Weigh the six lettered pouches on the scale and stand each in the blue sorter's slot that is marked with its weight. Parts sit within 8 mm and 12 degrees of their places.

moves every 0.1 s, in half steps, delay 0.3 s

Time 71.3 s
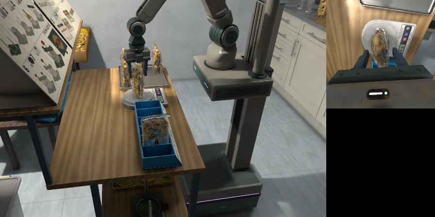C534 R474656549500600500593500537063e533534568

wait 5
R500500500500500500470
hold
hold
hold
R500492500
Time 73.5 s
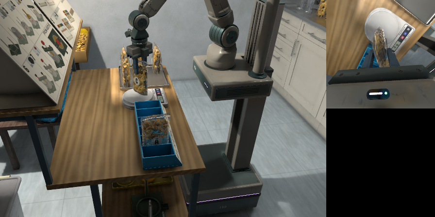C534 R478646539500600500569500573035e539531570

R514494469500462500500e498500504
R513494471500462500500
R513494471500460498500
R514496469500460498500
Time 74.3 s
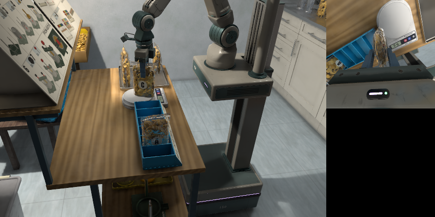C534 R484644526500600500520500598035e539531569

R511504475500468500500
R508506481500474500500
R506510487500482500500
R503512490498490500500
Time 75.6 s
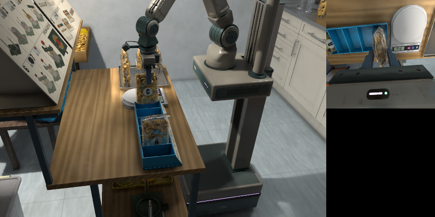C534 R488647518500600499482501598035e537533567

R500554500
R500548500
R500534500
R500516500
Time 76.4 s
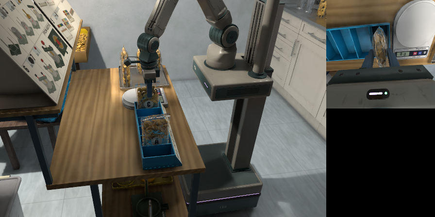C534 R488663518500600500482500598035e530538561

hold
hold
hold
R500496500
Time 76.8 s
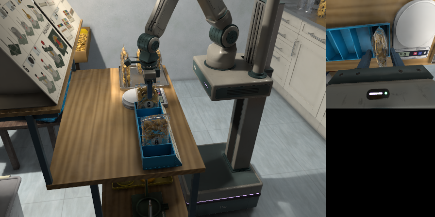C534 R488663518500600500482500598050e530538561

R500480500
R500458500
R500430502
R500412504
R494412517502510500500
R486428533502520500500
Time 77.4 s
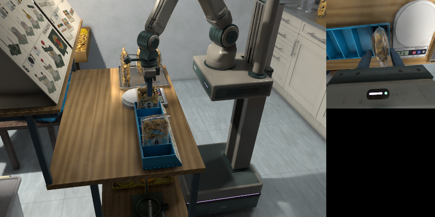C534 R488659518500600500482500598050e532537563

R478458548500530500500
R473486557500534500520
R472502563500538498500
R472506563500538500500
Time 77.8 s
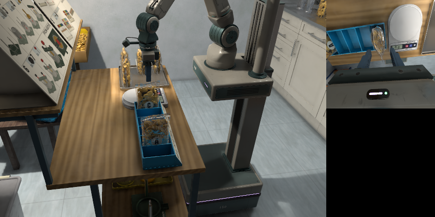C534 R487642521500600500489500599050e540531569

R472504563500538500500
R473504561500538500500
R472504563500540500500
R472504563500540500500
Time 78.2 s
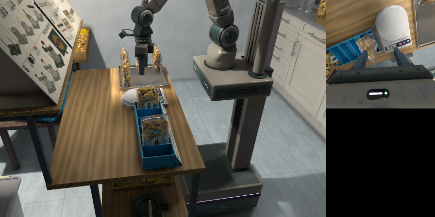C534 R481641533500600500515500599070e541529573

R472502563500538500500
R473504561500538500500
R471504561500538500500
R471504561500538500500
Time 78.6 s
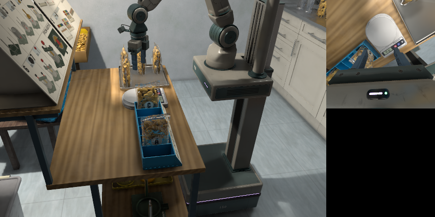C534 R475641546500600500542500591070e540529576

R472502563500538500500
R473502561500538500500
R473502561500538500500
R472504563502538500500
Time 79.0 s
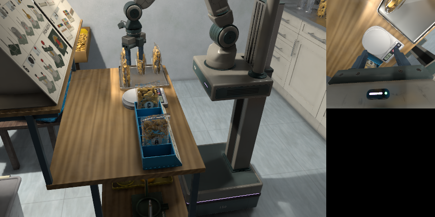C534 R469642559500600500565500576070e537530578

R472504563502538500500
R473504561500538502500
R473504561500538502500
R473502559500538500500
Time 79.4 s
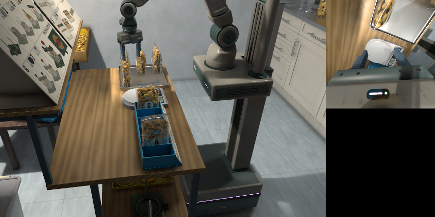C534 R463643571500600500583500556070e534531580

R476502553500534500500
R481502544500528500500
R486502533500520500500
R490500519500512500500
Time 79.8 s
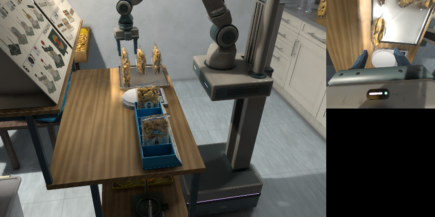C534 R457643584500600500595500531070e530533583

R495500509
hold
hold
hold
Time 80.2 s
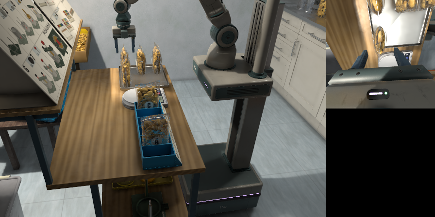C534 R454644591500600500599500516070e527535584

R500516496500506500500
R501532494500512500500
R501554492500516500500
R501566492500514500500
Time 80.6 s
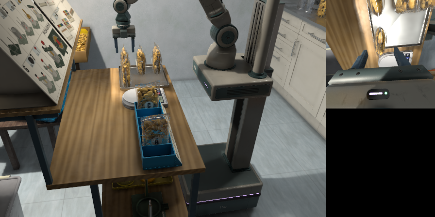C534 R454644591500600500599500515070e527535584

R501568494500508500500
R500562496
R500548500
R500532500
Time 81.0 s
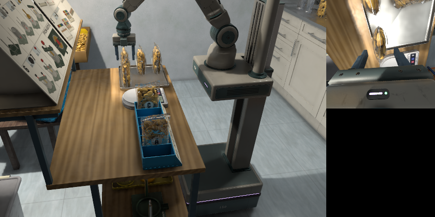C534 R454655590500600500600500505070e522538582

R500516500
hold
hold
R500498500500500500463
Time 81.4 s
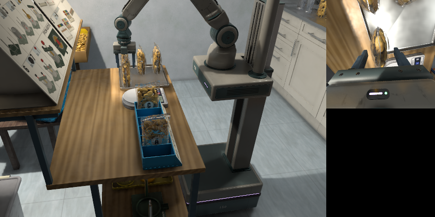C534 R454664590500600500600500505070e516543582

hold
hold
hold
hold
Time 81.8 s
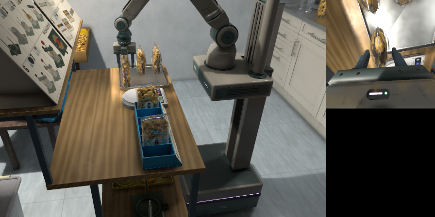C534 R454664590500600500600500505048e516543582

hold
hold
hold
R500482500
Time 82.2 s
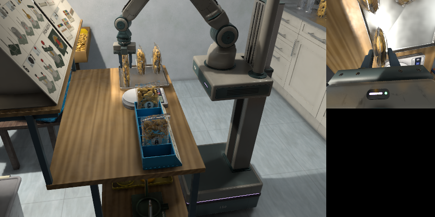C534 R454664590500600500600500505036e516543582

R500458498500500500496
R506434487500498500500
R516426468500494500500
R530446437500486500500
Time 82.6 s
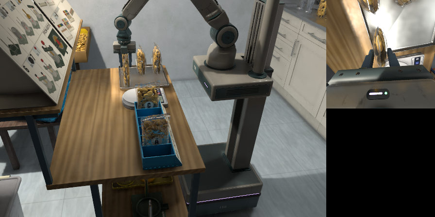C534 R454662590500600500600500505035e517542582

R541476412500478500500e543476481
R546498399500476500500e535484476
R547500397500476500500e531488474
R547500397500476500500
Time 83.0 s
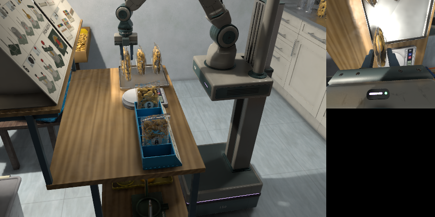C534 R458650581500600500599500512035e526536580

R546502401500478500500
R538512418500482500500
R527524439500486500500
R514530465498492500500
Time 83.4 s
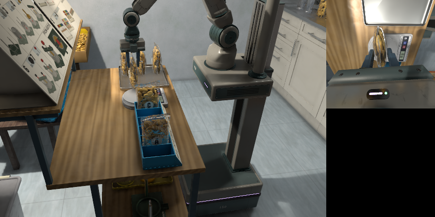C534 R468650559500600500596500529035e533533574

R506530487
R502518498
R500506500500498500528
R500504500
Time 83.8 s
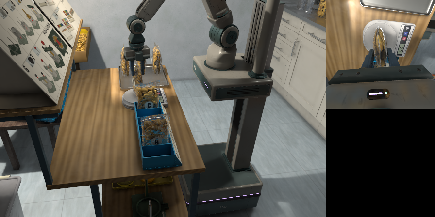C534 R473655548500600500593500537035e534534569

hold
hold
hold
hold
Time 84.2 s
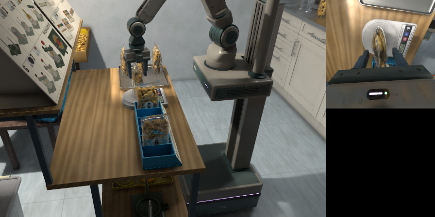C534 R473657548500600500593500537063e533535569

hold
hold
hold
hold
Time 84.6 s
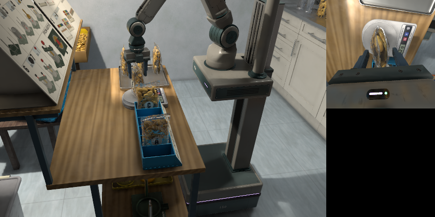C534 R473657548500600500593500537063e533535569

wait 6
R500500502500498500500
R499500506500486500500
R497500510500474500500
R497498510500478500500
hold
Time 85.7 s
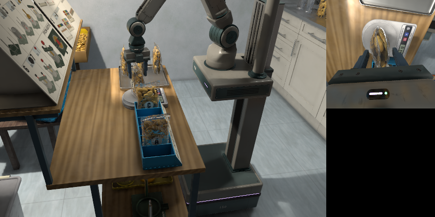C534 R473657549500600500592500539063e533535569

R500500500
R500500498500500500470
hold
R500500500
